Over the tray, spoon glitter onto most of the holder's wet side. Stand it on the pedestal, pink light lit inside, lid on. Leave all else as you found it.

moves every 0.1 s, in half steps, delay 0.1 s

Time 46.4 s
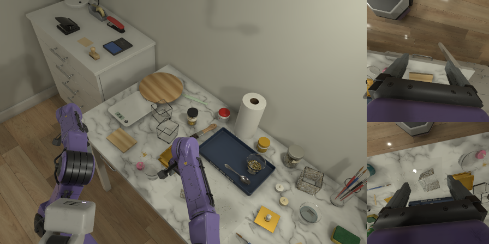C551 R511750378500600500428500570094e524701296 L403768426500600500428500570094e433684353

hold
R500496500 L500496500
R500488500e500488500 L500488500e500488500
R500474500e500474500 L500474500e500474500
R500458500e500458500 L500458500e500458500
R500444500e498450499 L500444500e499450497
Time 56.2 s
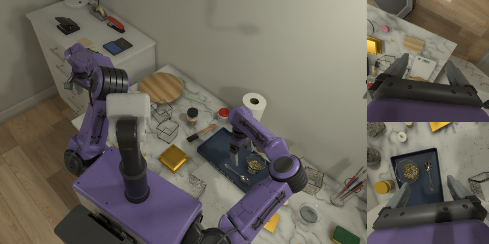C551 R576763417521596479429500430094e584682352 L412727461500600500416500555094e455643396

R480552519499500502460 L569518484493474489500
R478576522499500502474 L597526475488464484500
R479596520e486556536 L614536462483454481500
R485600514502502501500e489560531 L621544454480450479500e514500476
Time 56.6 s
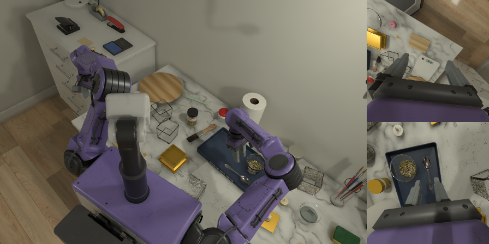C551 R573770420520596478429499430030e582686356 L421729459506600497410506544094e458643394

R491584508e494552522 L620550447477448480500e508498477
R495560504e495536513 L619552441477450480500e491492479
R496532502e498520508 L616554438474450481500e487490483
L614556434473450482500e475486491
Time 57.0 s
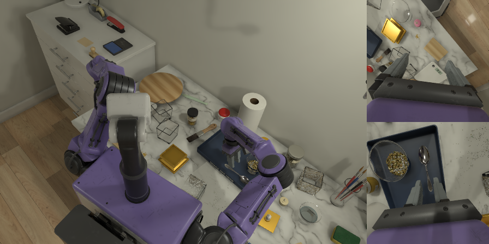C551 R571785422519596478428499431030e580695361 L442738451519598489403520514094e460644390

L612556433470450483500e472488500
R500500500 L610556432470452485500e480492507
L610556429468452484500e492500514
L608556428467452486500e485500526
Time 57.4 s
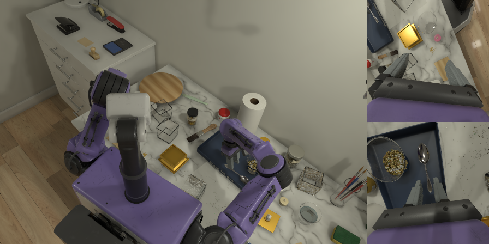C551 R571787422520596479428499431030e580696361 L461747440532593480406529482094e457642389

L606558427464454486500e477500540
L604558423463456488500
L602558422460456489500
L600556421459458491500e498522564
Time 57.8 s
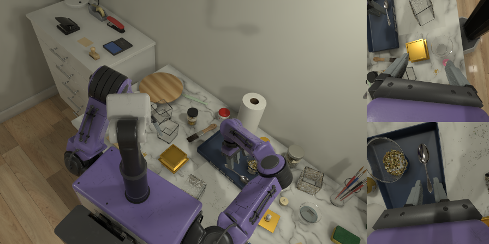C551 R571787422520596479428499431030e580696361 L479757428545585473417528452094e455642394

L598554418458458492500e505532572
L594554413457460491500e512540576
L587552412457462491500e512548580
L577548413458464492500e514556580
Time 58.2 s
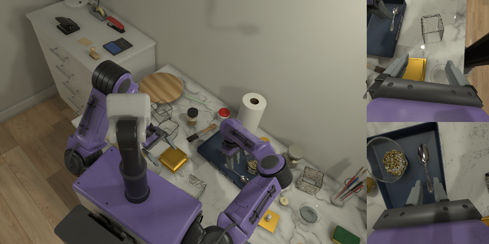C551 R571787422520596479428500431030e580696361 L496767414556575466433517428094e456647405

L560538428465472496500e511550566
L539526444476480498500e507538548
L521514468487490499500e503522527
Le500510512
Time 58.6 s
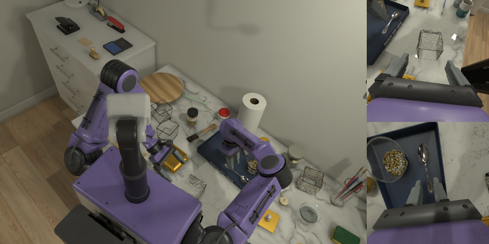C551 R571787422520596479428499431030e580696361 L507774401565566461447502415094e458655417

L502500497498498499500
hold
hold
R501508498 L506508497
